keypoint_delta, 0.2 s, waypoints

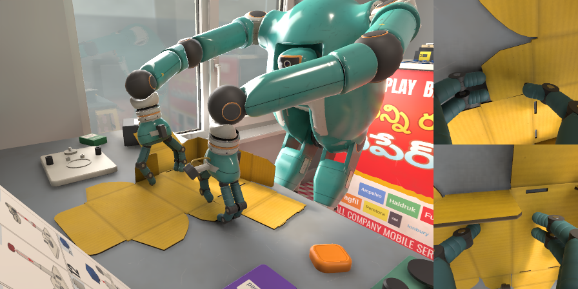R -136 321 709, 21 98 -5, 69 -11 71, 69, tips 0 -43 144, 12 43 145, -12 43 145. L -1 333 551, -9 99 14, -55 -16 82, 42, tips 0 29 129, 12 -32 133, -12 -28 131. Base. Camera 344, 0 32 95, 100 0 0

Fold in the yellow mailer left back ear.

R499507500500503499508497509t500493501i500500500m500500500 L500498504501501487484497511t500499500i500512495m500500500 B500500500
